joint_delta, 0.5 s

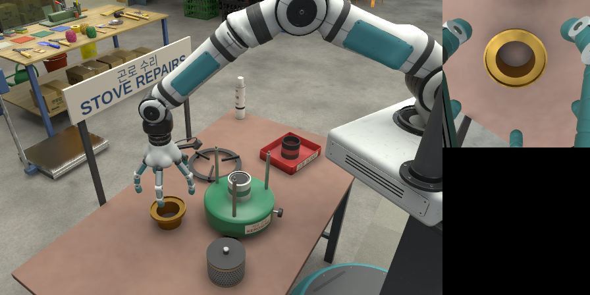R joints -53 58 74 0 49 -55, 452 516 807, 0 -1 -100, -31 95 -1, 140, tips 0 -78 147, 75 -24 147, 46 63 147, -46 63 147, -74 -24 147. Torso joints 678. Base. Camera -316 791 1476, 71 -42 -56, -52 -85 -2

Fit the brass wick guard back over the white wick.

R499574454500468514501t500501500i500500500m500500500r500501500l500500500
